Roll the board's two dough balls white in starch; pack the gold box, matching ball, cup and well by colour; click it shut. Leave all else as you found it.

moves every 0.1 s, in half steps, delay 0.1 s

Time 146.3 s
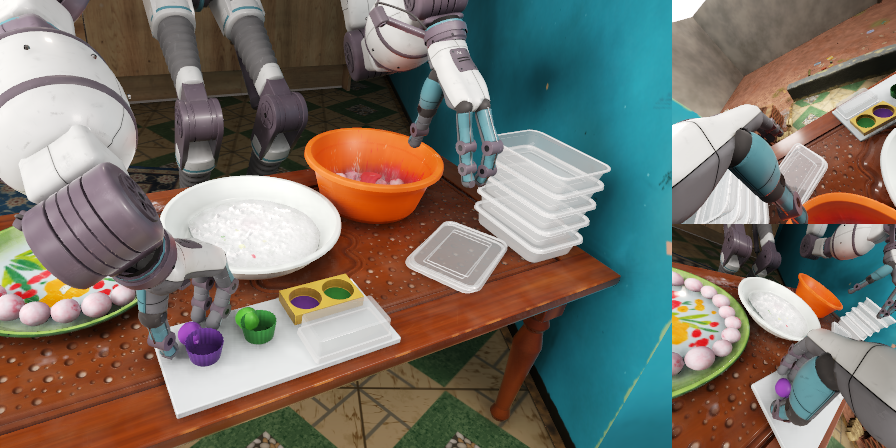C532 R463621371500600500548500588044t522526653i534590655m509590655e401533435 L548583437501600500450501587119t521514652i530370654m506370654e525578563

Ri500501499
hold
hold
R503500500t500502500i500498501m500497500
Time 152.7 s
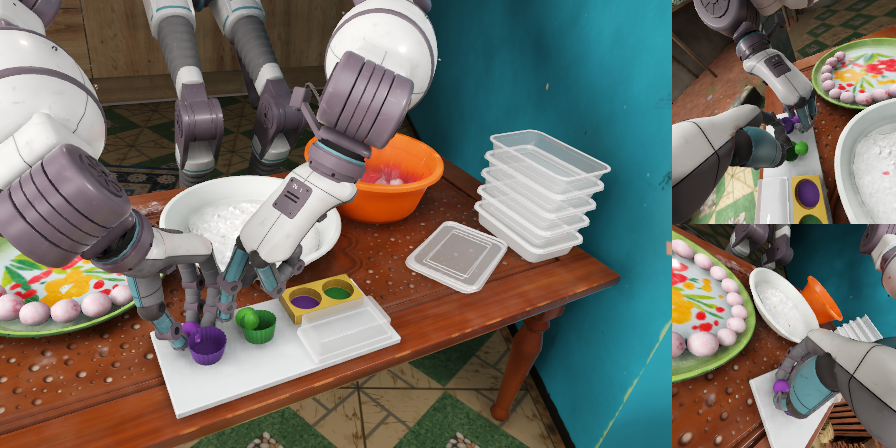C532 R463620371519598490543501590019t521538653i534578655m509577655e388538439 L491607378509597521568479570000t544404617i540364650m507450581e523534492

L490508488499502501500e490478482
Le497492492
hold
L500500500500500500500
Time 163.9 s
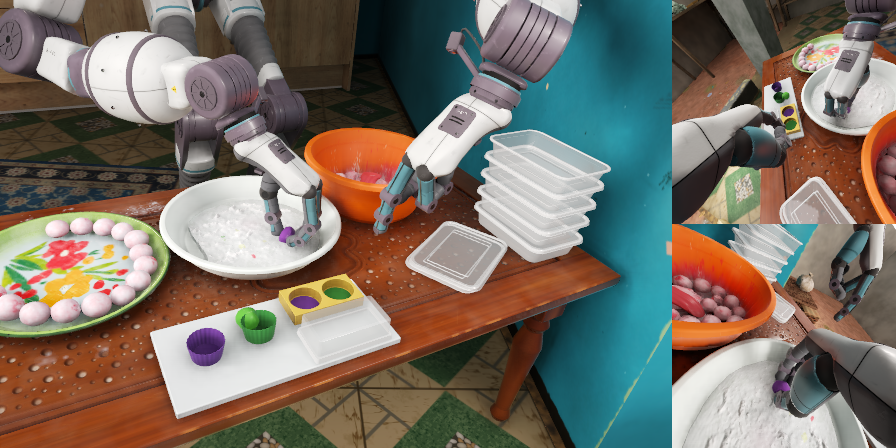C532 R488622433497600502589504455016t521539653i534576655m509575655e366574497 L540593412509597520571479567000t544404617i541364649m507450581e581516524

R492482506513500527500t500494500i500506500m500508500
R490480505513500527500i500506500
R487480505513500527500t500497500
R482484508512500522500
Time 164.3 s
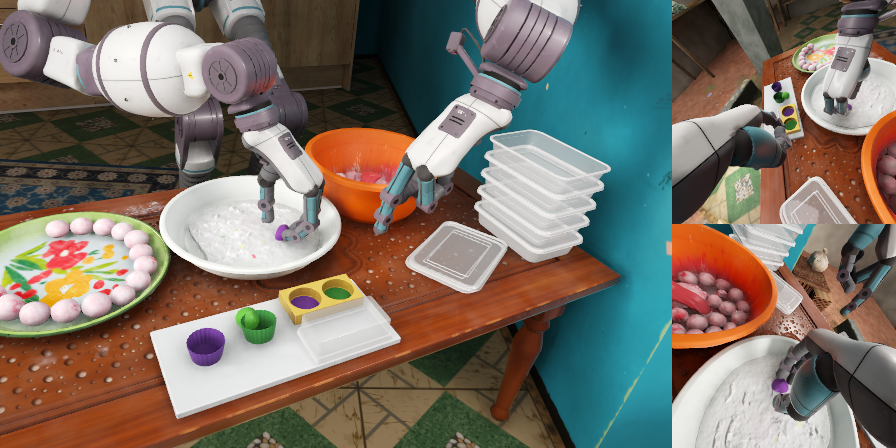C532 R485618435479597511587524456028t521534653i534582655m509583655e372573490 L540593412509597520571479567000t544404617i541364649m507450581e581516524

R478488512508500515500t500499500
R472494515503500508500
R469496515502500504500
R468498516503500503500
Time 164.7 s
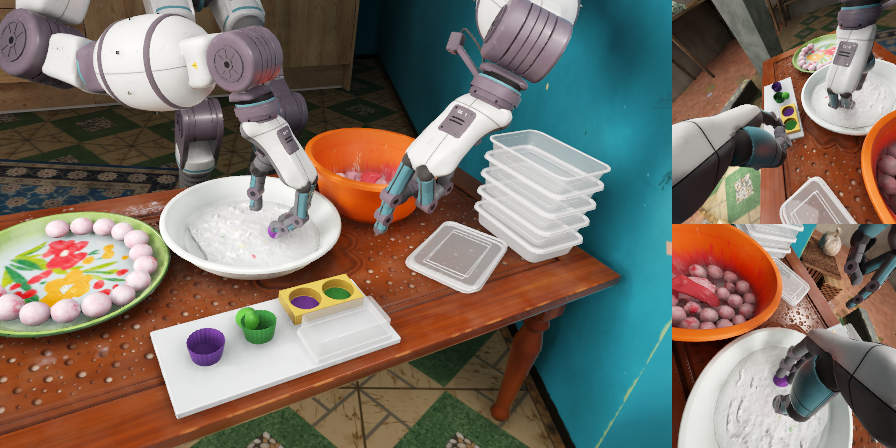C532 R480616437470594515584534457030t521533653i534583655m509583655e373572486 L540593412509597520571479567000t544404617i541364649m507450581e581516524

R468500516504500504500i499500500
R471500514505500510500
R474500513508500515500
R478498512510500518500
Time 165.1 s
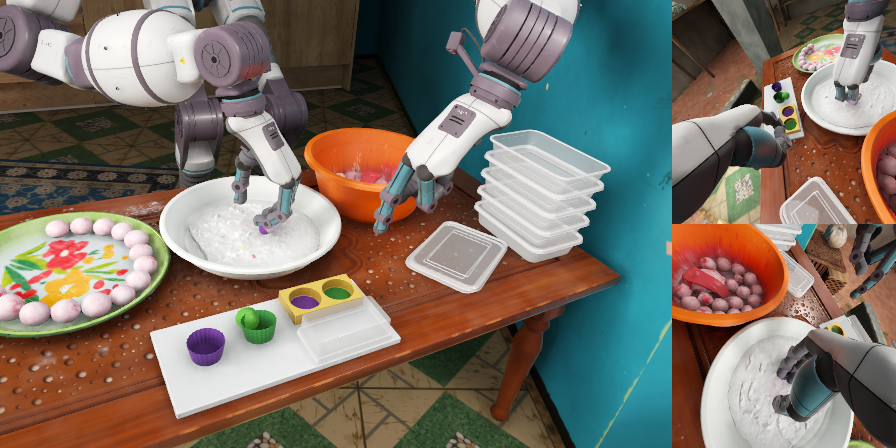C532 R473615441465592518582539458030t521533653i533583655m509583655e368571487 L540593412509597520571479567000t544404617i541364649m507450581e581516524

R479496510510500521500
R479496510510500521500
R479496510510500521500
R480498509510500521500
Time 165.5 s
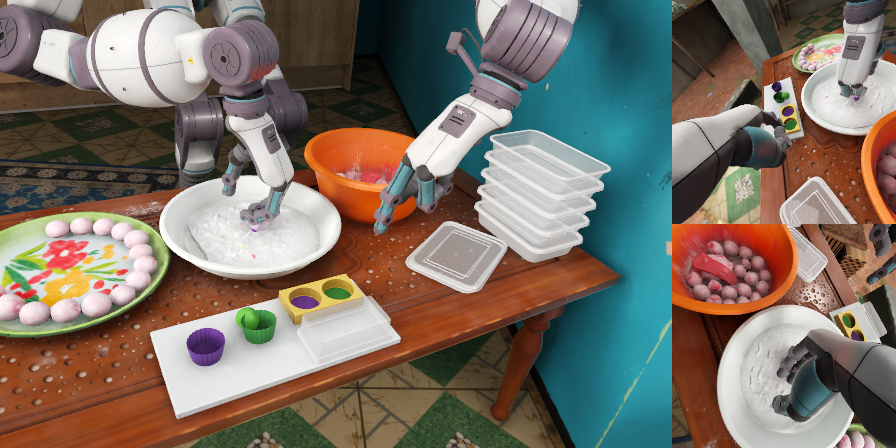C532 R467614444452584524575554462030t521533653i533583655m509583655e371570484 L540593412509597520571479567000t544404617i541364649m507450581e581516524

R480500509510500521500
R475504512509500517500
R472502515506502511500
R482494513503514506500
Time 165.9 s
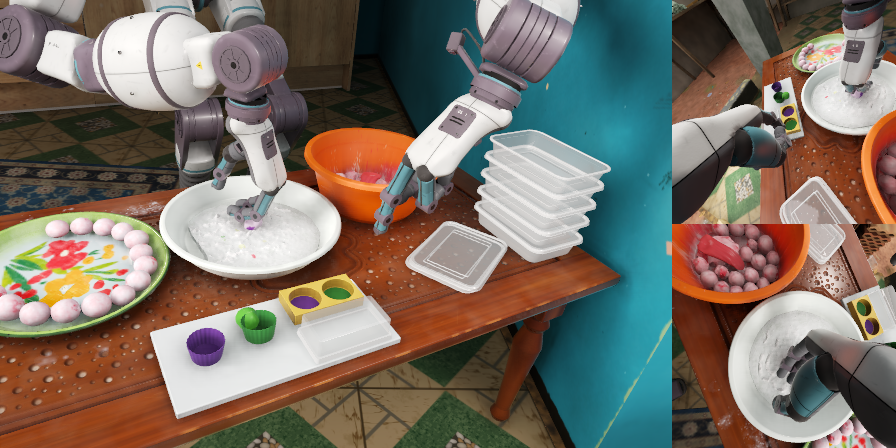C532 R462614446442576530567566466030t521533653i533583655m509583655e373569481 L540593412509597520571479567000t544404617i541364649m507450581e581516524

R497484511501528501500
R505484510500536500500e500504508
R505488510499538501500e490496496
R503494508500538500500e484490491
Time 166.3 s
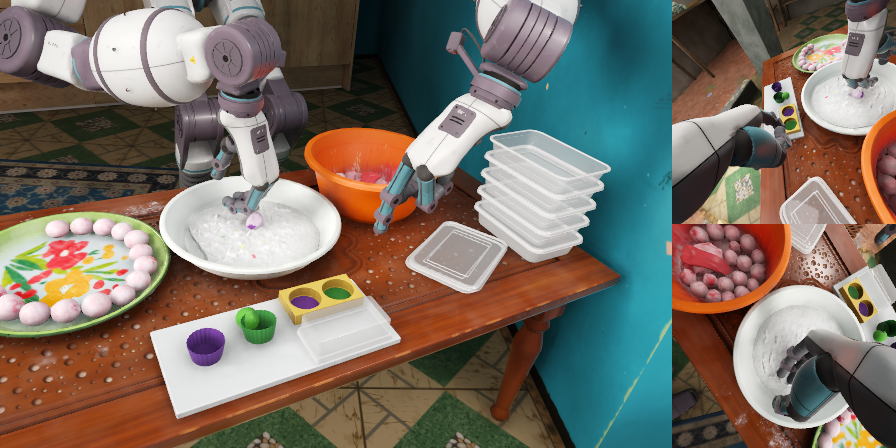C532 R461611449448575542558567453030t521533653i533583655m509583655e372570484 L540593412509597520571479567000t544404617i541364649m507450581e581516524

R505498510500536500500e483490492
R505500510500536500500e483492492
R506500511500536500500e481492493
R505500510500538500500e479490494
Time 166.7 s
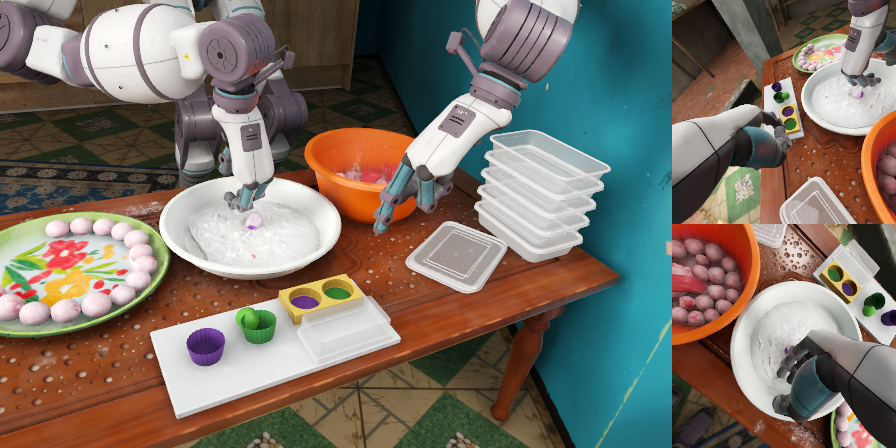C532 R463611452461574555543567439030t521533653i533583655m509583655e369569482 L540593412509597520571479567000t544404617i541364649m507450581e581516524

R505500510500538500500e482492496
R505500510501536499500e488502510
R503500508501536499500e495508523
R505500510500536500500e492504517
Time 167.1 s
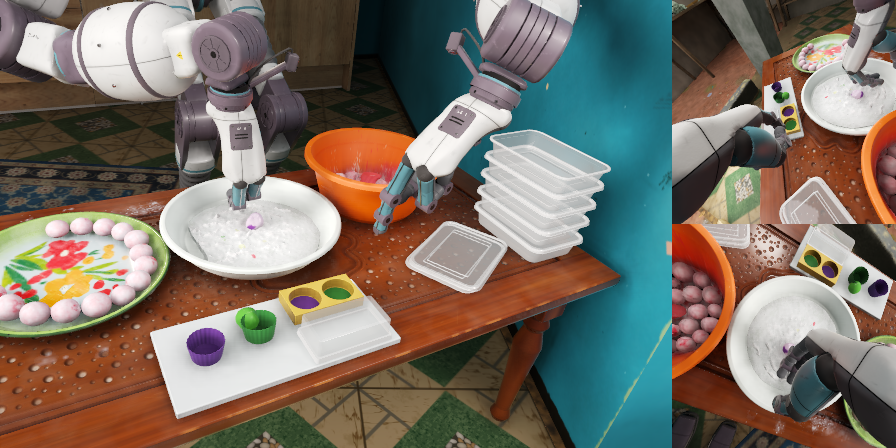C532 R465611454478574563525567430030t521533653i533583655m509583655e365568482 L540593412509597520571479567000t544404617i541364649m507450581e581516524

R505502510500536500500e485498508
R505500510500536500500e488502513
R505500510500536500500
R505500510500536500500
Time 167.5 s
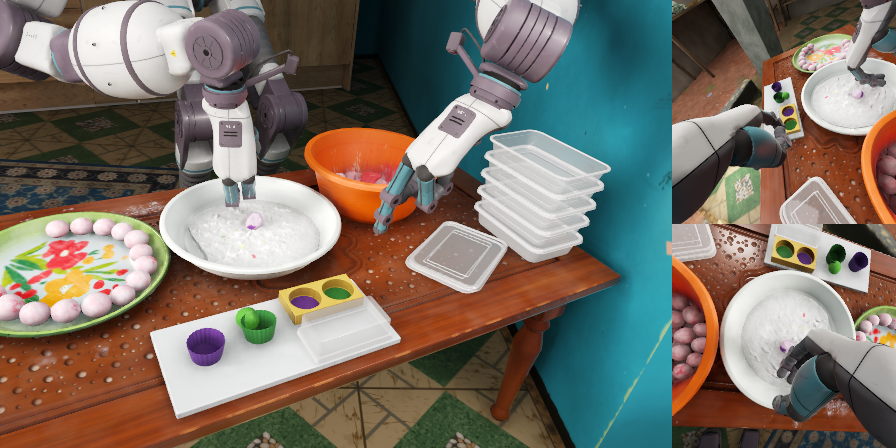C532 R466611457496574567505567426030t521533653i533583655m509583655e363568485 L540593412509597520571479567000t544404617i541364649m507450581e581516524

R503500508500536500500
R504500507500536500500
R503500503499536501500
R500500500499536501500
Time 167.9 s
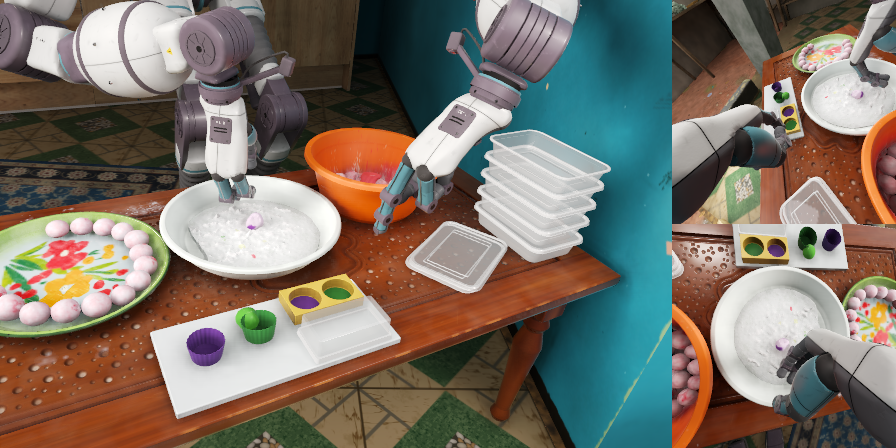C532 R468611458515574566484567428030t521533653i533583655m509583655e363572494 L540593412509597520571479567000t544404617i541364649m507450581e581516524

R500502500500534500500
R499502501500522500500
hold
hold
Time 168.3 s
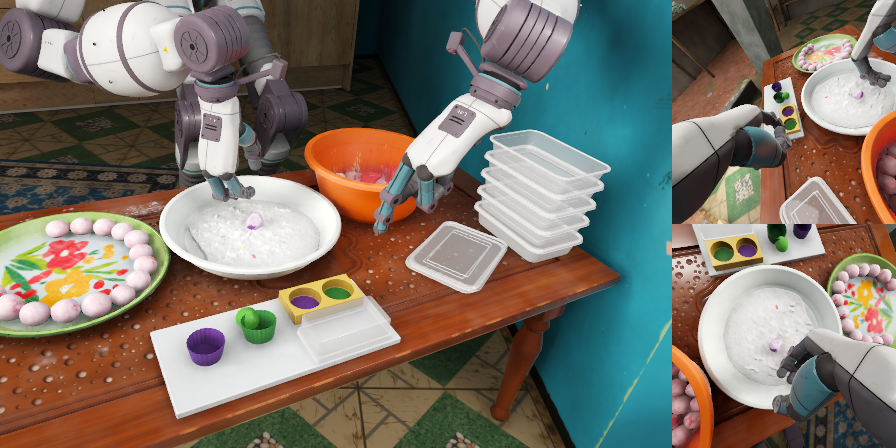C532 R468611458527574561470567432030t521533653i533583655m509583655e364575501 L540593412509597520571479567000t544404617i541364649m507450581e581516524

hold
R538500483
R568504468500498500500
R557514471
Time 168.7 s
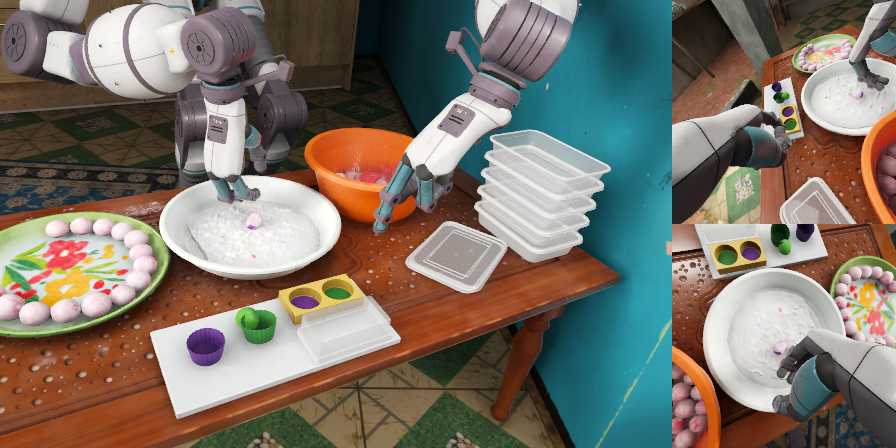C532 R473611456527574561470567432030t521533653i533583655m509583655e367575500 L540592412509597520571479567000t544404617i541364649m507450581e581516523

R522524482
R497514480496500502500
R488500472492500503500e488492481
R488498472486500506500
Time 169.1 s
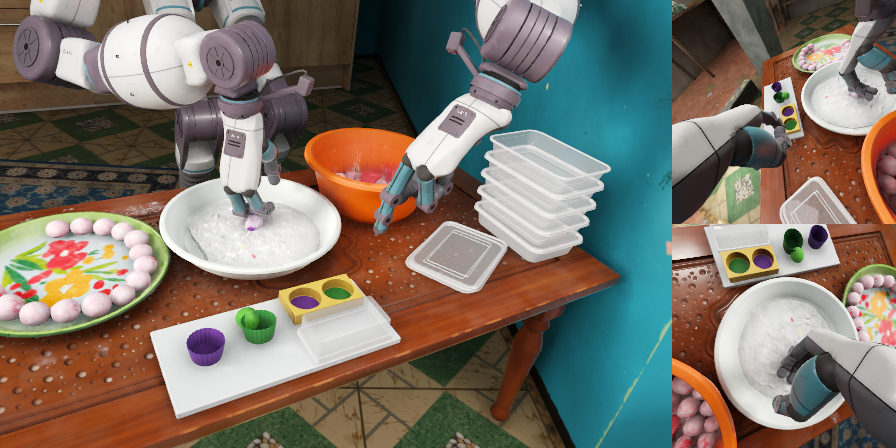C532 R477614451525576560470566431030t521533653i533583655m509583655e375576496 L540593412509597520571479567000t544404617i541364649m507450581e581516524

R491500478482500508500
R492502479478500509500
R492502479478500509500
R490502479478500509500
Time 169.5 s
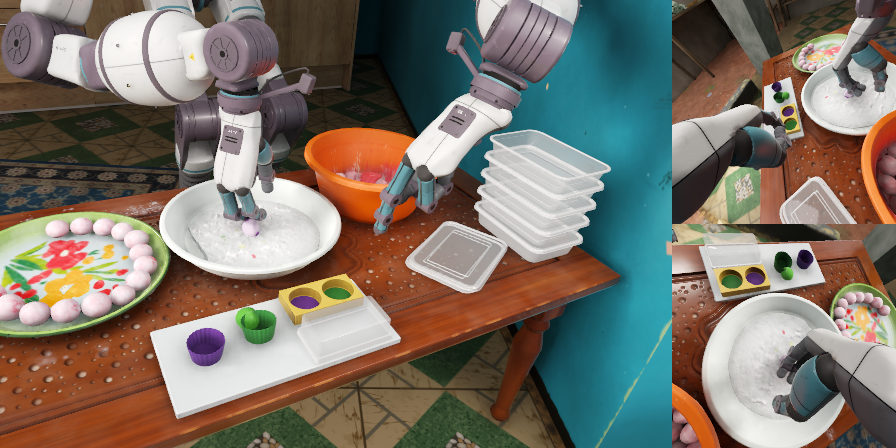C532 R475615445521585549466553422030t521533653i533583655m509583655e372574492 L540593412509597520571479567000t544404617i541364649m507450581e581516524

R488502478478500509500
R489502476480500509500
R489502473483500506500
R488502472487500505500i501500500
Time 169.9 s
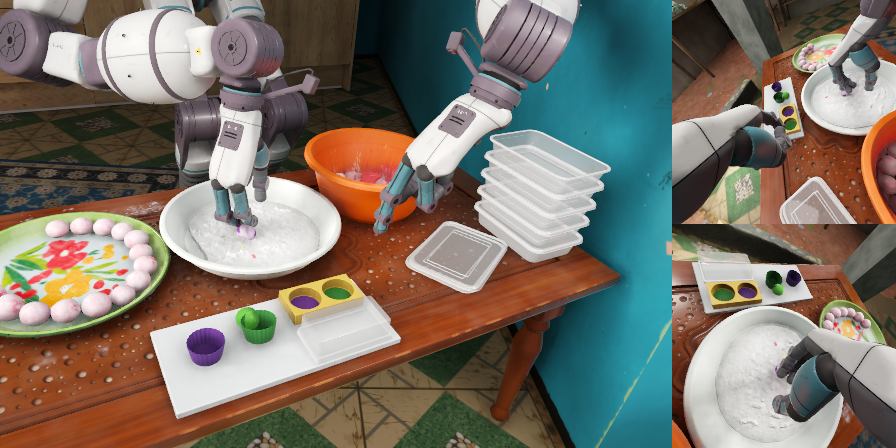C532 R473615439515592536464539415030t521533653i533583655m509583655e370572490 L540593412509597520571479567000t544404617i541364649m507450581e581516524

R485502469
R486502468
R485502466
R486498468
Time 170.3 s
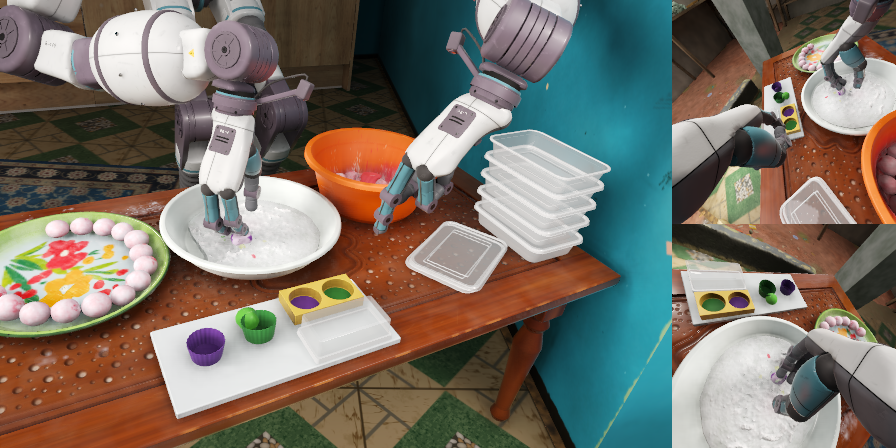C532 R470616432513594532463535414029t521533653i534582655m509583655e369571487 L540593412509597520571479567000t544404617i541364649m507450581e581516524

R488494469i500501500e492488482
R488488469e492488479
R488484472
R491488480499500501500
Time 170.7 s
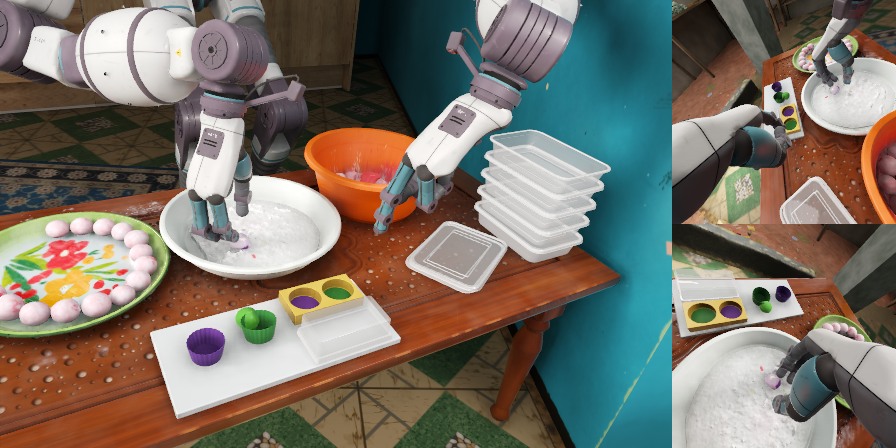C532 R467614426513594532463535414030t521533653i534583655m509583655e367569484 L540593412509597520571479567000t544404617i541364649m507450581e581516524

R495492490
hold
hold
hold
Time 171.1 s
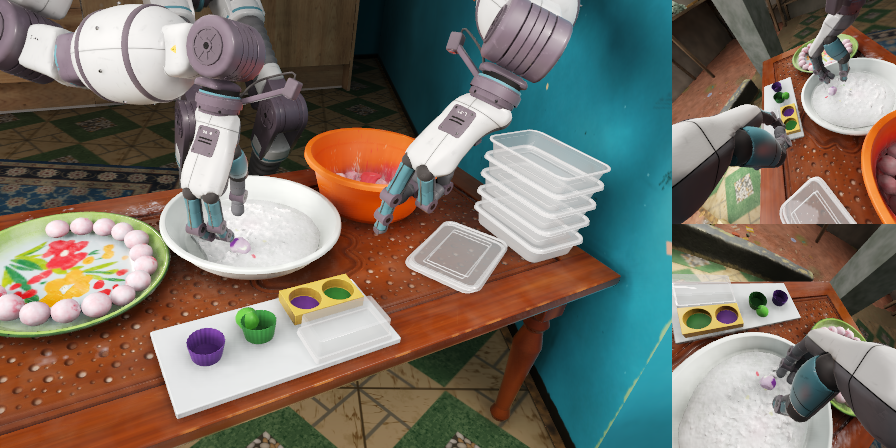C532 R466613424513594532463534414030t521533653i534583655m509583655e367568482 L540593412509597520571479567000t544404617i541364649m507450581e581516524

hold
hold
hold
R501496501499486499500
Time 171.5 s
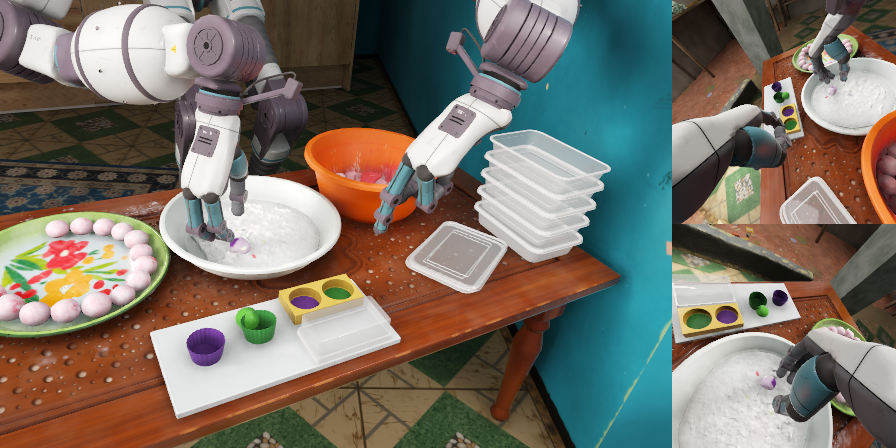C532 R466613424513594532463534414030t521533653i534583655m509583655e367568482 L540593412509597520571479567000t544404617i541364649m507450581e581516524

R503494503499472499500
R501496501500466500500
R501500501501464499500
R503500503501462499500
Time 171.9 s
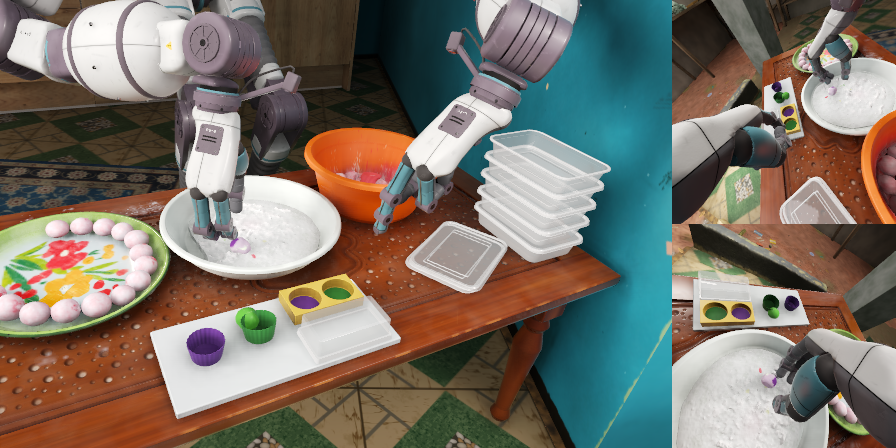C532 R466612424507594533481534408030t521533653i534583655m509583655e364566480 L540593412509597520571479567000t544404617i541364649m507450581e581516524

R503500503500462500500e475476477
R503500503500464500500
R501500501500464500500
R503500503501464499500
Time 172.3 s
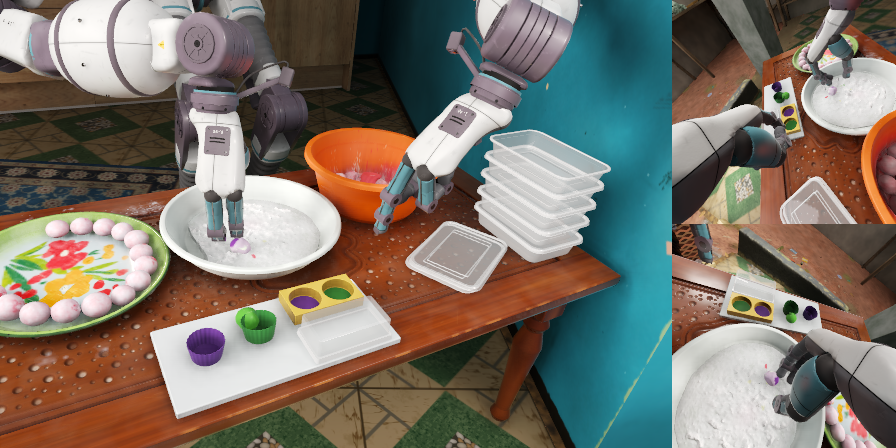C532 R467612425497594534507534406030t521533653i534583655m509583655e359561475 L540593412509597520571479567000t544404617i541364649m507450581e581516524

R503500500501464499500
R503500500501464499500
R501500501500464500500
R503498500500464500500
